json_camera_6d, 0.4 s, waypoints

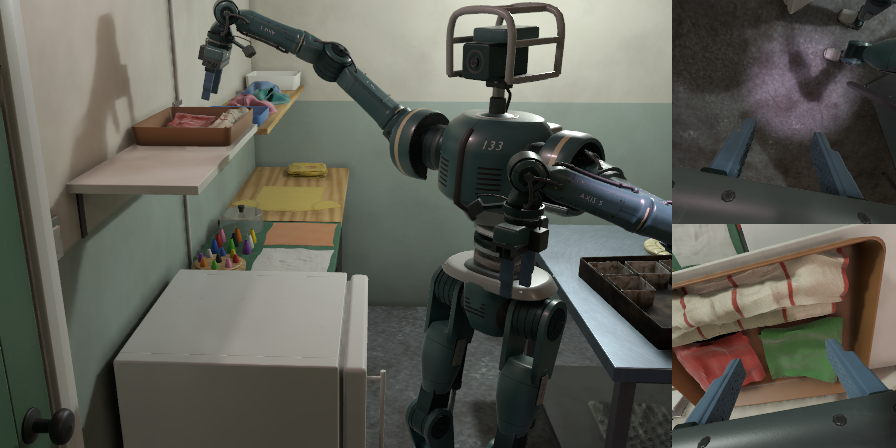R -330 -346 1724, -26 89 37, -6 37 -93, 82. L 322 109 1177, 0 95 32, 70 -23 67, 56. Base. Camera 773, 0 -95 -32
{"right": {"position": [-0.330, -0.346, 1.724], "rotation": [0.964, 0.262, 0.045, -0.057, 0.367, -0.928], "gripper": 0.082}, "left": {"position": [0.322, 0.109, 1.177], "rotation": [-0.711, -0.228, 0.665, 0.703, -0.229, 0.673], "gripper": 0.056}, "base": [0.000, 0.000, 0.000]}

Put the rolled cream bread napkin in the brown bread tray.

{"right": {"position": [-0.319, -0.339, 1.727], "rotation": [0.974, 0.225, 0.030, -0.053, 0.352, -0.934], "gripper": 0.080}, "left": {"position": [0.322, 0.109, 1.177], "rotation": [-0.711, -0.228, 0.665, 0.703, -0.229, 0.673], "gripper": 0.056}, "base": [0.000, 0.000, 0.000]}
